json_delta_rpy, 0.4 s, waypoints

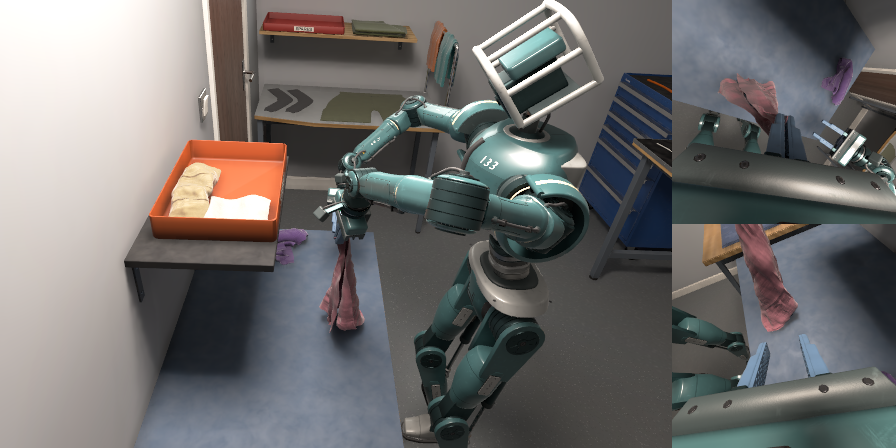R 414 -174 200, 7 74 -67, 99 -12 -3, 42. L 440 61 337, 18 -33 -93, 25 -89 37, 2. Base. Camera 506 1023 1028, -5 -83 -56, -100 2 6

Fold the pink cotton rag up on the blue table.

{"right": {"position": {"x": 0.1, "y": 7.6, "z": -9.5}, "rotation": {"roll": 7.6, "pitch": -1.8, "yaw": -2.0}}, "left": {"position": {"x": 0.6, "y": 1.2, "z": 36.7}, "rotation": {"roll": 0.0, "pitch": 0.1, "yaw": 0.0}, "grip": 0.00}, "base": {"forward": -0.1, "left": 0.0, "turn_left": 0.0}}
